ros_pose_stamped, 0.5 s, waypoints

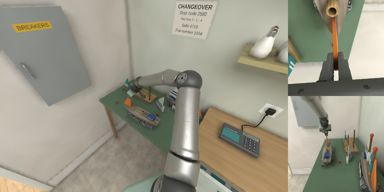R 701 19 998, 42 32 -85, -60 80 0, 7. Head -19 41. Camera 12 123 1608, 71 -24 -66, -32 -95 0
pose: {position: {x: 0.7013, y: 0.0191, z: 0.9981}, orientation: {x: -0.303, y: 0.913, z: 0.089, w: 0.259}}
gripper: {position: 0.0071}
head: {pan: -0.325, tilt: 0.720}

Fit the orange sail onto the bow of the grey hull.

pose: {position: {x: 0.7012, y: 0.0192, z: 0.9838}, orientation: {x: -0.304, y: 0.913, z: 0.087, w: 0.257}}
gripper: {position: 0.0000}
head: {pan: -0.326, tilt: 0.720}
